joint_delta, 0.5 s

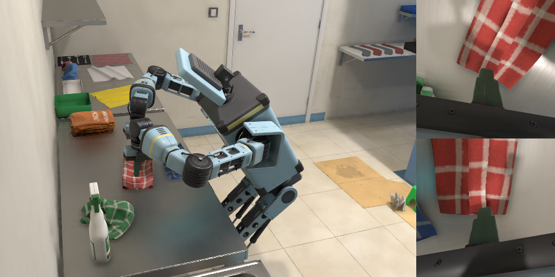R joints 142 24 -102 98 101 -82 -25, 526 -79 963, 14 0 -99, 98 12 14, 0. L joints 125 32 -80 96 -93 99 -21, 553 144 963, 14 1 -99, -99 -9 -14, 0. Torso joints 351. Base. Camera 737 1601 1887, -28 -84 -46, -95 30 3

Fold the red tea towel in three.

R472461511375557446403500 L500450501368545534438500 B500500500
